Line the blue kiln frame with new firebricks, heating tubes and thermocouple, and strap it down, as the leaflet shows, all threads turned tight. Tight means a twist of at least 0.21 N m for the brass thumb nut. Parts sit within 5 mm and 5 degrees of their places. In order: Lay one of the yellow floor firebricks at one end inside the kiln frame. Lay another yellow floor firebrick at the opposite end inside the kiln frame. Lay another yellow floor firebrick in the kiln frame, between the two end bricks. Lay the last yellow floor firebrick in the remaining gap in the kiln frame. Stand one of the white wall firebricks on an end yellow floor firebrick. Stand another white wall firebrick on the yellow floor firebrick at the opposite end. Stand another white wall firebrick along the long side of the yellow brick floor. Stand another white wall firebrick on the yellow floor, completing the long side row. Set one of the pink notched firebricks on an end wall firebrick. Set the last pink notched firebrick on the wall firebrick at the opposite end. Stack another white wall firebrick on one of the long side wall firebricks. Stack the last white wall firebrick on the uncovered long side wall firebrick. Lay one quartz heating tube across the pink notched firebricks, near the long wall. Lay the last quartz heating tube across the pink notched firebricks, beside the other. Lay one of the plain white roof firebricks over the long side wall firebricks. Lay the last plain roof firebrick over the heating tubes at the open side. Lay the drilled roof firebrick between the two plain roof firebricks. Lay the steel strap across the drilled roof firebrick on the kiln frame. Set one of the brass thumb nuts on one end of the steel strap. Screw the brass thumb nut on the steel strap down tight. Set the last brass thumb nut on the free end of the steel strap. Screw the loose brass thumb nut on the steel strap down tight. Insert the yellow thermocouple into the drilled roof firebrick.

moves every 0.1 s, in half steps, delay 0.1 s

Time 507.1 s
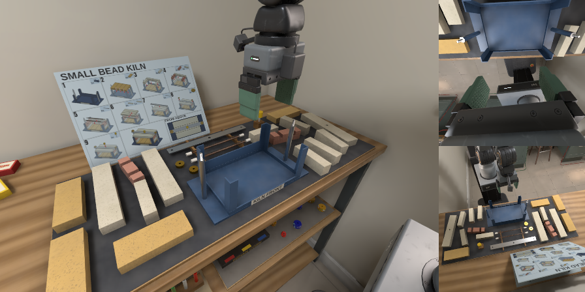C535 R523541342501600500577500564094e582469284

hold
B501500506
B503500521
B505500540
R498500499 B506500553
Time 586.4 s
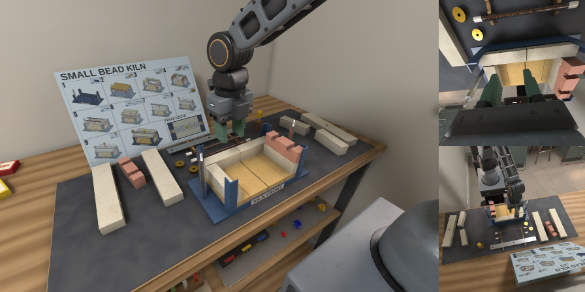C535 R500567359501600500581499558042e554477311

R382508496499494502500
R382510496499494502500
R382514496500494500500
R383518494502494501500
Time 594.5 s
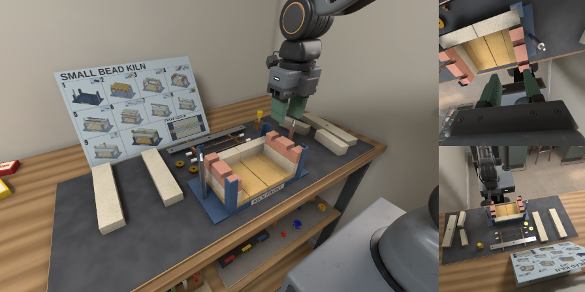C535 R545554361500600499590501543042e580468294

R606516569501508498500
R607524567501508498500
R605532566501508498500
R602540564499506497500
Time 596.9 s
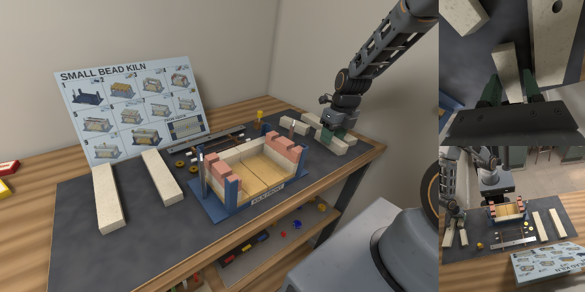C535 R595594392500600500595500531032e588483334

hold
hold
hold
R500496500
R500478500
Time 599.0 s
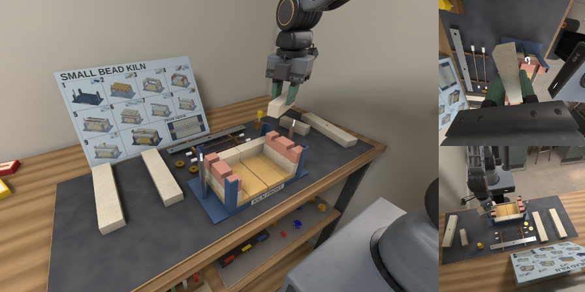C535 R537553376501600500570500429029e572471307

R431544480500538500500
R459546487499522502500
R486542496499508502500
R499524502
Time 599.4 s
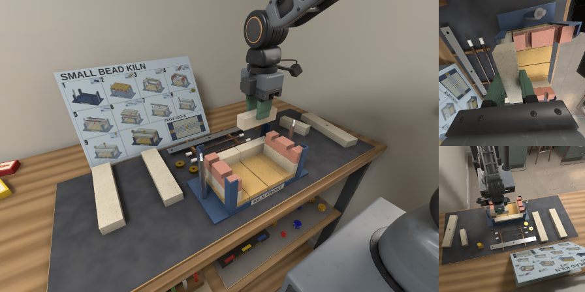C535 R525562372501600500552499415029e567473311

hold
R500500500
hold
R500502500
R500510500
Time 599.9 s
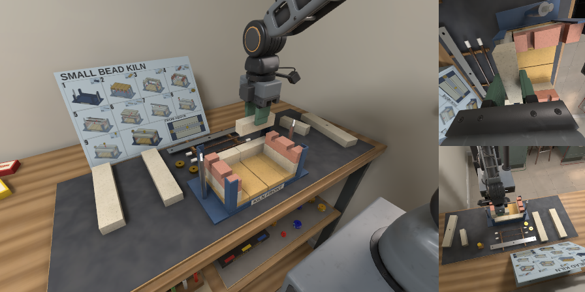C535 R525564373500600500552499414029e566473311

R502518501
R502516504
R501512505
R500510504
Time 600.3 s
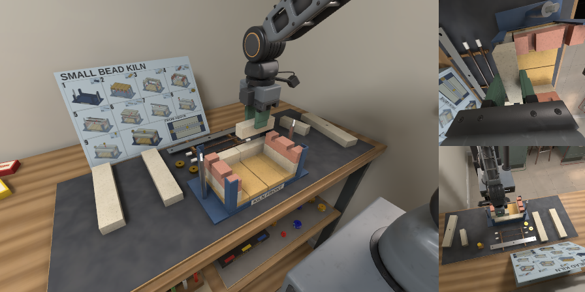C535 R525567373500600499552499414029e565474313

R499514502
R500520500
R502528501
R502530501
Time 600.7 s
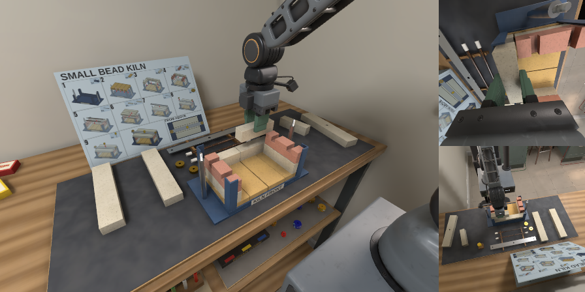C535 R525571373500600499552499414029e564475315

R503528502
R502522501
R501514503
R500506500
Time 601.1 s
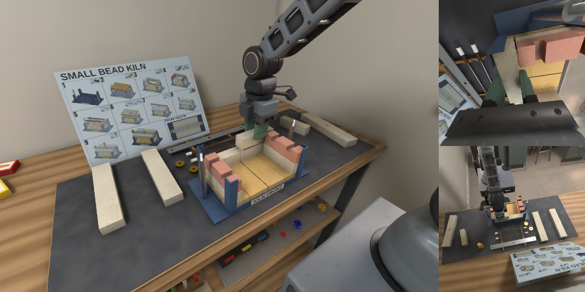C535 R526576374500600499552499414029e563476317

hold
R500500500
hold
R500500500500500500510
R500500500
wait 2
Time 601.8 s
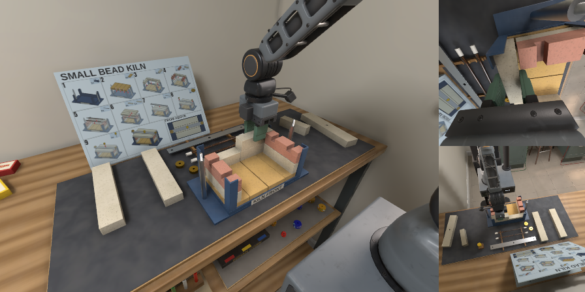C535 R526577374501600500552499414029e563476317

hold
hold
R500496500
R502482501
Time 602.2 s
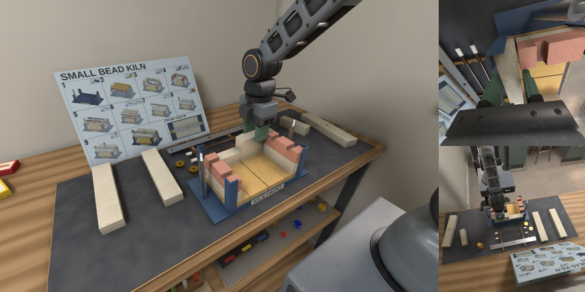C535 R526577374500600499552499414039e563476317

R504466505500496500503
R519460518500480500500
R534466536500464500500
R550478553500448500500
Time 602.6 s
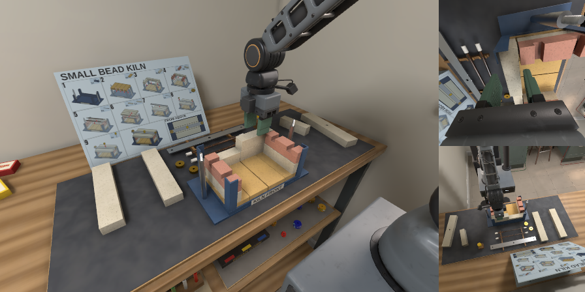C535 R528570377500600500560500420042e566475316

R561490561500436500500
R566500566500432500500
R566506569500432500500
R566510569500432500500
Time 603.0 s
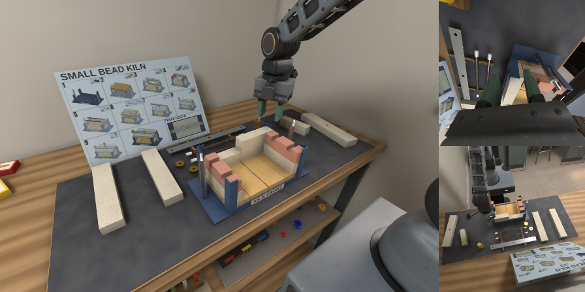C535 R542568390500600499590500456042e569477323

R566514566501432498500
R566516566501432498500
R564520565500432500500
R564526565502432501500
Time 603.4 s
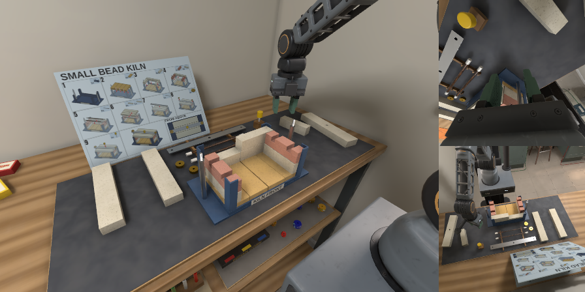C535 R556571405500600499600500506042e573483333

R565530563502434501500
R560536560501438498500
R554542555501444498500
R536542537502460501500
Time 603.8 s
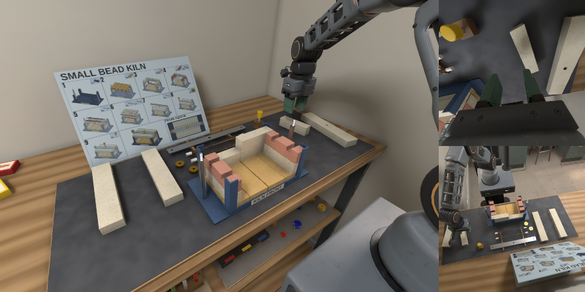C535 R570578418500600499586500551042e577492344

R520536521502478501500
R507520509501490498500
hold
hold
